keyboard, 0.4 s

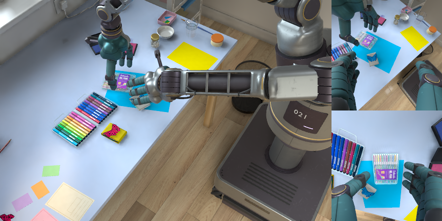R -203 1200 1140, 0 100 0, 18 0 98, 117, tips 0 -74 232, 37 71 235, 0 72 235, -37 71 235. L -8 1092 972, -12 75 64, 95 -9 29, 202, tips 0 120 232, 37 -117 235, 0 -117 235, -37 -117 234. Camera 2005, 1 79 61, 100 -1 0

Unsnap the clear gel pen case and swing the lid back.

L> a27 f40 w53 i3 e10
